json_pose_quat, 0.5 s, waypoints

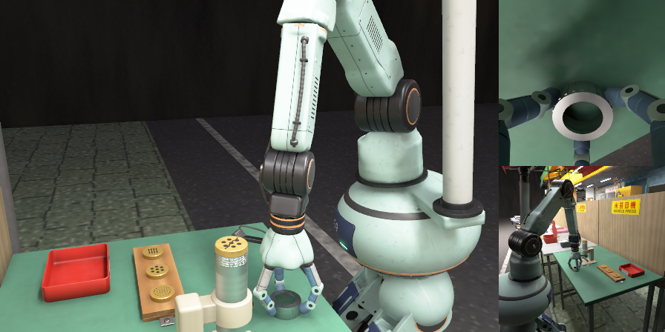R 243 287 18, -1 0 -100, -83 -56 1, 50, tips 0 -32 146, 29 17 146, -29 17 146. Base. Camera 370 971 498, -8 -95 -30, -100 8 1
{"arm": {"position": [0.243, 0.287, 0.018], "rotation": [0.004, 0.882, -0.470, -0.003], "gripper": 0.050, "thumb": [0.000, -0.032, 0.146], "index": [0.029, 0.017, 0.146], "middle": [-0.029, 0.017, 0.146]}, "base": [0.000, 0.000, 0.000]}

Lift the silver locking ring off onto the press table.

{"arm": {"position": [0.243, 0.287, 0.028], "rotation": [0.007, 0.883, -0.470, -0.002], "gripper": 0.062, "thumb": [0.000, -0.039, 0.146], "index": [0.035, 0.020, 0.146], "middle": [-0.035, 0.020, 0.146]}}
